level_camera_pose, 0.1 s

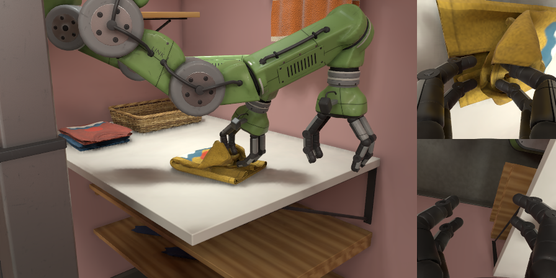R 258 272 815, -1 100 1, -80 -1 60, 72, tips 18 -44 147, 18 44 147, -18 44 147, -18 -44 147. L 73 349 1063, -29 93 23, -74 -37 56, 29, tips 18 25 145, 18 -21 144, -18 -21 144, -18 21 144. Base. Camera 1193, 0 27 96, 100 1 0
R564568454499600501420499560072t500500500i500500500m500500500r500500500 L518587516471593523426463556029t500500500i500500500m500500500r500500500 B500500500

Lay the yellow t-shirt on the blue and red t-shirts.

R564568454500600501420499560072 L520587515478596517424472558026t500498500i500501501m500501501r500499501
